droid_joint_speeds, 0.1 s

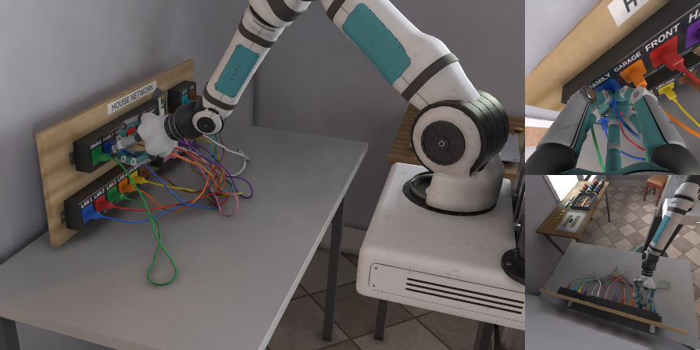R joints 21 46 100 144 33 21, 785 -192 187, 89 0 -45, -45 0 -89, 11, tips 0 -11 146, 15 -2 146, 7 13 146, -6 13 147, -14 -2 147. Torso joints 731. Base. Camera 72 907 707, 29 -86 -41, -94 -33 3

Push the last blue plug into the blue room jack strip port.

[0.03, -0.05, 0.11, 0.01, 0.06, -0.04, 0.92, 0.000, -0.009, -0.006, 0.000, 0.000, 0.000, 0.000, 0.000, 0.000, 0.000, 0.000, 0.000, 0.000, 0.000, 0.000, 0.000, 0.005, 0.000, 0.00]
